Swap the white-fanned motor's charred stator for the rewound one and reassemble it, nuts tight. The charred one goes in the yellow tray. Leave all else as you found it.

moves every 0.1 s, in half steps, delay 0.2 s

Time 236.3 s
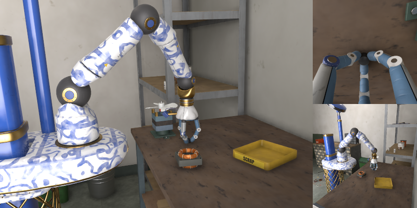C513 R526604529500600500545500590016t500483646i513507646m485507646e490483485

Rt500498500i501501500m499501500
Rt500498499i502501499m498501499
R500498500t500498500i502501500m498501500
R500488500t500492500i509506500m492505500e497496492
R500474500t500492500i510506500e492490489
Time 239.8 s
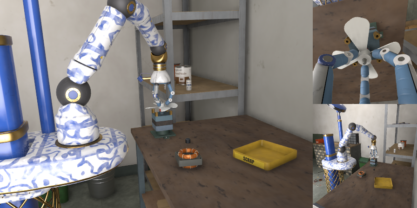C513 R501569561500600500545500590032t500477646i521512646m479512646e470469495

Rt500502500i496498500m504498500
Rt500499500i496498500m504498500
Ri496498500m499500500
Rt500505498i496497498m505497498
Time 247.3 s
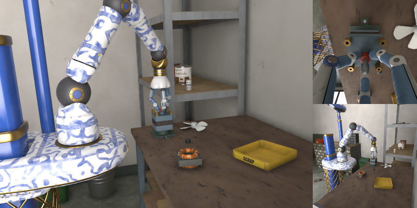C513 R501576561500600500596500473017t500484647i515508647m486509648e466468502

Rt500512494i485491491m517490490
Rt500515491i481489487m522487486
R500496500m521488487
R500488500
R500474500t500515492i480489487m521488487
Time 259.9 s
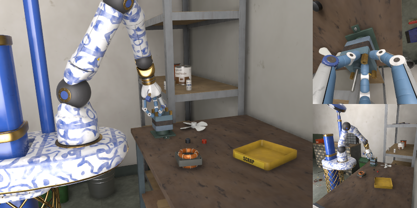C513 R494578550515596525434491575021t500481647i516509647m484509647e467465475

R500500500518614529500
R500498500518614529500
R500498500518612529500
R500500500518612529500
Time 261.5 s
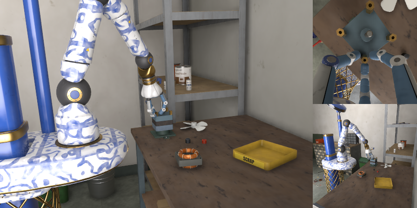C513 R494578550515596525544516412021t500481647i516509646m484509647e450459491

hold
R500500500
Rt500503500i498499500m503499500
R500500500500498500500t500506500i496498500m504498500
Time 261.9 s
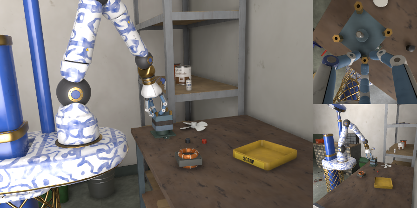C513 R494578550515596525539517410021t500481647i516509646m484509647e450459491

R500500500m505498500
R500498500500498500500t500506500i496498500m505497500
R500498500498490498500i496498500m505497500
R500500500492452487500t500501499i496498500m500499499
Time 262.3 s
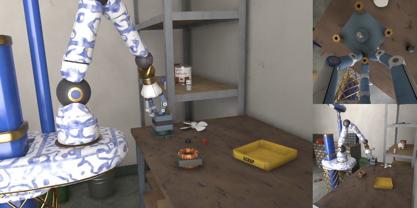C513 R495578550515596525540517410013t500486647i513508646m487508647e450459491

R500500500485410476500t500500499i498499500
R500500500482388471500t500506497i496497497m508496496
R500500500482384471500t500511496i491493494m514494494
R500500500482384471500t500514494i487491492m517492492
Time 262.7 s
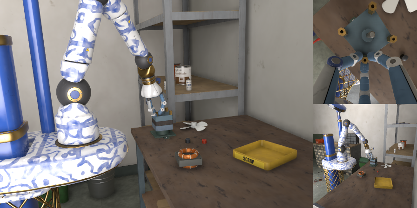C513 R494578550515596525576504436012t500486647i511508647m487506647e451459490

R502500500482384471500i487491491e521504481
R502500500480382469500i487490491
R502498500482384469500m515492491
R500500500482384471500
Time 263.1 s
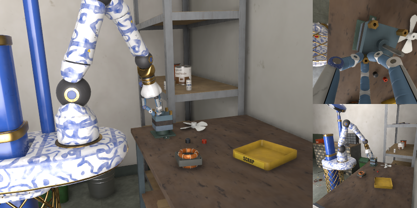C513 R494578550515596525597481516008t500489647i511507646m489506647e454460486

R500500500482382471500e530510476
R500500502480382469500
R500500502482384469500
R500500502482384471500e535516471
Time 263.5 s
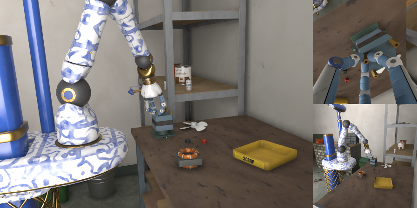C513 R494578550515596525545471584008t500489646i510507646m489506647e459461482

R500500500482384471500
R500500500482384469500t500511495i490490493m516493490
R500500500482384469500
R500500500480382471500e546528464
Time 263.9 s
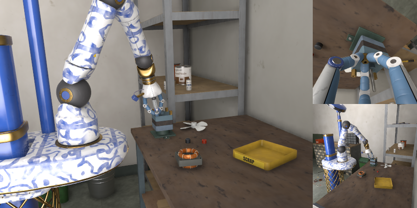C513 R494578550515596525461483590008t500489647i509507645m489506648e466465475

R500500500480384471500
R500500500482384471500t500512494i491492495m517493490
R500500500482384471500
R500500500482384469500
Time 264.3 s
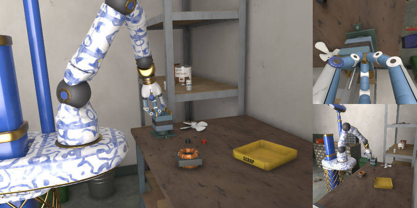C513 R494578550515596525405507529007t500488647i509506645m489506647e476471468

R500500500484392471500e538536473
R500500498488430482500
Rm515494492
R500500500500496498500
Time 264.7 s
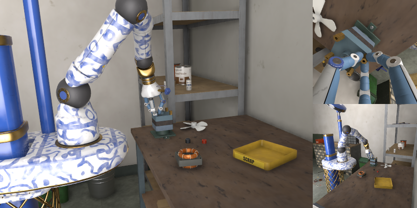C513 R494578550515596525416526452008t500488648i510505645m490505646e483478463

Rt500512494i493494496m513495493
Rt500510495i495495498m511496495
Rt500508496i496497498m508497496
R500500498500502500500t500503499i498499499m503499499
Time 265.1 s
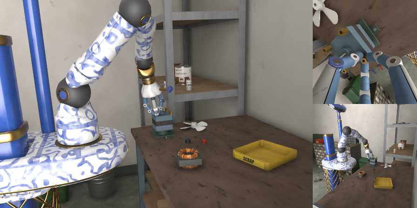C513 R494578550515596525419527447008t500488648i510505645m490506646e483478463

Rt500499500i500500499m499500500
R500500498500502500500t500499500i501501500m499500500
R500500500502508502500t500498500m499501500
R500500500508546511500t500498499i502501500m499501499
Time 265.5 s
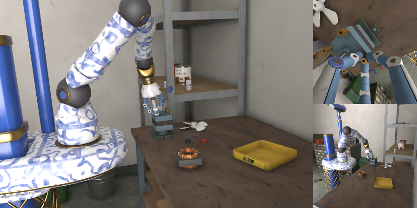C513 R494578550515596525419526448010t500486648i511506645m488506647e483478463

R500500500515588522500t500494499i505503500m496503499
R500498500518610527500t500495499i506504501m495503499
R500498502518614529500t500497499i504503501
R498500502518614529500i501501501m498501500
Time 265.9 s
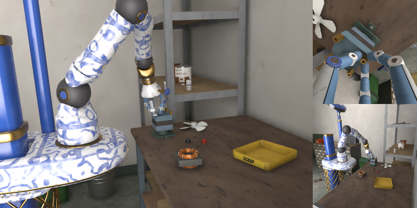C513 R494578550515596525402519488017t500482647i514507645m486508646e478472467

R500500500518612529500
R500498500518614529500e464476527
R500498500518614529500
R500500500518614529500
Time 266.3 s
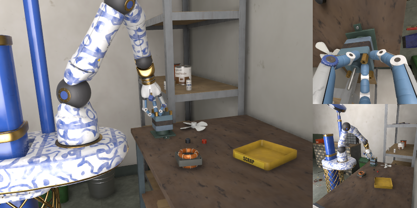C513 R494578550515596525425495566023t500481647i516509646m483510646e469466474

R500500500518612529500
R500498500520612529500
R500500500520614529500
R500500500518612529500
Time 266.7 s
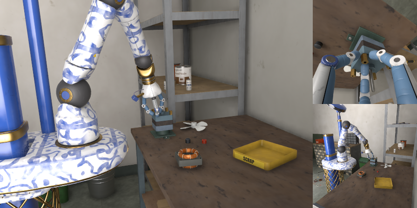C513 R494578550515596525501475597022t500481647i516509646m483510646e461462480

R502500500518612529500
R502498500518614529500
R500498500518614529500
R500500500518614529500
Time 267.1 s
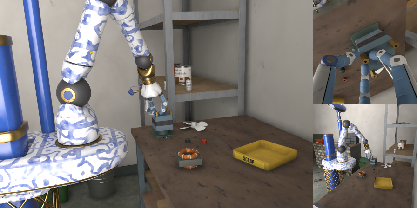C513 R494578550515596525576473559022t500481647i516509646m483510646e456460485

R500500498518612529500
R500500498518612529500
R500500500518612529500
R500500500518612529500
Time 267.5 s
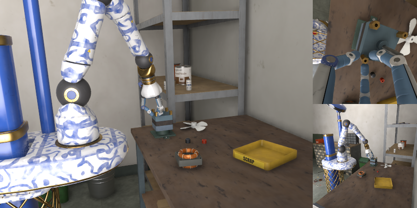C513 R495578550515596525597490479022t500481647i516509646m483510646e452459488

R500498500518614529500
R498498498518614529500
R500500500516606527500
R500500500512568518500
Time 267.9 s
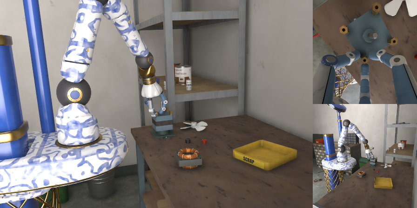C513 R495578550515596525550515415022t500481647i516509646m483510646e449459491

R500500500
hold
hold
Rt500503500i498499500m501499500
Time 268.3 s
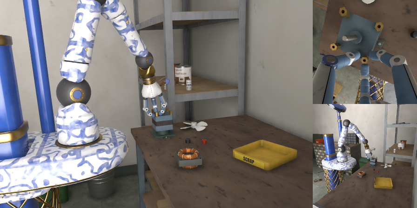C513 R495578550515596525510524403022t500481647i516509646m483510646e448459492

R500500500498498500500t500505500i496498500m503498500
hold
R500500500498490498500t500505500i496498500m504498500
R500500500494452487500t500505500i496498500m504498500e510500489
R500500500485410476500t500505500i496498500
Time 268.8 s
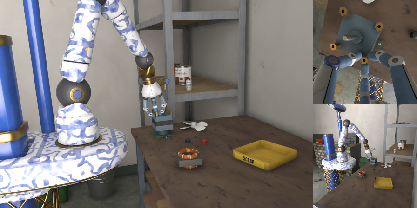C513 R495578550515596525512523403015t500485647i513507646m485508646e448459492

R500500498482388471500t500499500i501500500m504498500
R500500500482382471500t500504498i497498498m503499499
R500500500482384471500t500508496i491494495m508496496
R500498500482384469500t500513494i486491492m512494493
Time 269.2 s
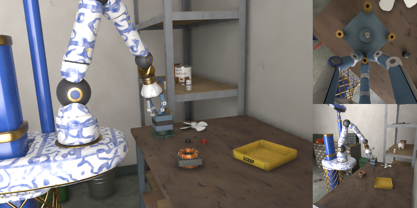C513 R494578550515596525571507430012t500486648i512507647m488507647e451459489

R500498500482384469500t500512494i486491491m512494492e519504482
R500498500480382471500
R500498500480384471500
R500500500482384471500
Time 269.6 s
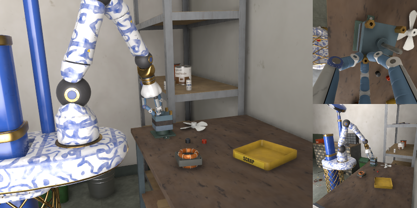C513 R494578550515596525598482508008t500489646i511507647m489506646e454460486

R500500500482384469500t500510495i487490492
R502498500482384469500e526510475
R500498500480382471500
R502500500482384471500
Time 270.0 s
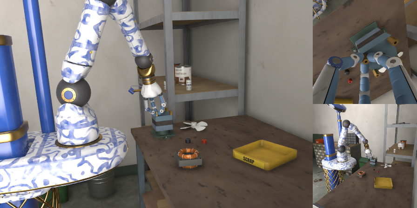C513 R494578550515596525552471580008t500489646i510508646m488506646e459461482

R500500500482384471500
R500500500482384469500i489489492m513495493
R500500500482382469500e541522468
R500500500482384471500
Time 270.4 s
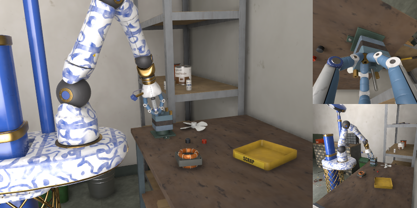C513 R494578550515596525468481593008t500489646i509507646m488506646e466464476

R500500500480384471500i491491494m515496493
R500500500480384469500
R500500500482384469500
R500500500482384471500e543540468
